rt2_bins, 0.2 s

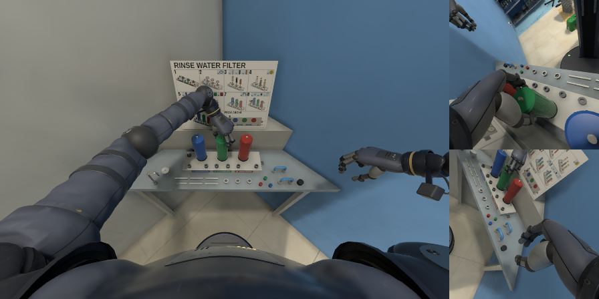R 342 -417 283, 0 0 -100, 79 61 0, 25, tips 15 27 125, 23 66 126, 7 67 126, -10 41 66, -21 39 60. L 565 10 178, 0 0 -100, 64 77 0, 54, tips 15 -10 124, 24 -79 126, 6 -78 125, -10 -43 56, -22 -42 51. Base. Head 0 55. Camera 122 0 738, 57 0 -82, 0 -100 0

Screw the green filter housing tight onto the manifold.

0 128 128 128 128 128 128 190 128 128 128 128 128 128 128 128 128 128 128 128 128 128 128 129 128 128 130 128 184 93 128 131 128 128 124 128 128 124 128 128 128 128 128 128 128 128 128 128 128 128
